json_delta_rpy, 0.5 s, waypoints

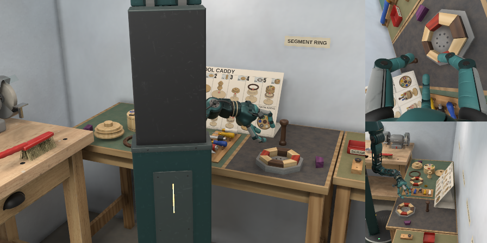R 221 -367 127, 18 -67 -72, 3 73 -68, 58, tips 0 -38 153, 32 18 152, -32 19 153. Base. Camera -1321 22 760, 94 -4 -35, -6 -100 -2

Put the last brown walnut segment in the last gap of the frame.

{"arm": {"position": {"x": -2.8, "y": 9.6, "z": 2.2}, "rotation": {"roll": 0.1, "pitch": 0.2, "yaw": -0.1}, "grip": 0.40, "thumb": {"thumb_x": 0.0, "thumb_y": 0.3, "thumb_z": 0.0}, "index": {"index_x": 0.0, "index_y": 0.1, "index_z": -0.1}, "middle": {"middle_x": -0.4, "middle_y": 0.1, "middle_z": 0.0}}, "base": {"forward": 0.1, "left": 0.0, "turn_left": 0.0}}
